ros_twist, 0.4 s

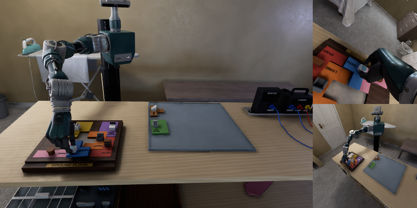R 679 -509 63, 0 12 -99, 83 -56 -7, 8, tips 15 30 124, 16 62 125, 7 45 62, -10 42 56, -22 42 51. Base. Camera 1285 -594 531, -70 55 -45, 60 80 4

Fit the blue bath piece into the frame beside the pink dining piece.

twist: {linear: {x: 0.001, y: 0.005, z: -0.017}, angular: {x: -0.22, y: 0.00, z: 0.00}}
gripper: {position: 0.000}
thumb: {thumb_x: 0.000, thumb_y: 0.000, thumb_z: 0.000}
index: {index_x: 0.000, index_y: 0.000, index_z: 0.000}
middle: {middle_x: 0.000, middle_y: 0.000, middle_z: 0.000}
ring: {ring_x: 0.000, ring_y: 0.000, ring_z: 0.000}
little: {little_x: 0.000, little_y: 0.000, little_z: 0.000}
cmd_vel: {linear: {x: 0.000, y: 0.000}, angular: {z: 0.000}}
